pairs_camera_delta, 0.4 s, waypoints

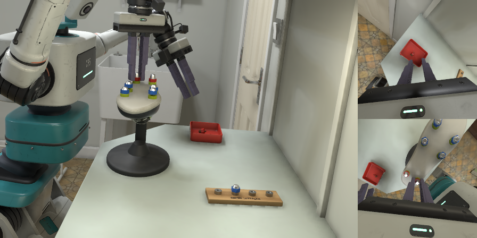R -115 -117 1202, -8 96 28, -89 6 -46, 17. L 37 -83 1416, 42 90 12, 65 -21 -73, 30. Base. Camera 450, 8 -96 -28

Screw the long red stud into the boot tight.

R: position x=+0 y=+0 z=+0 grip=+11 | L: position x=+0 y=+1 z=+0 rotation rx=+0.1 ry=+0.4 rz=+0.1 | base forward=+0 left=+0 turn_left=+0.0
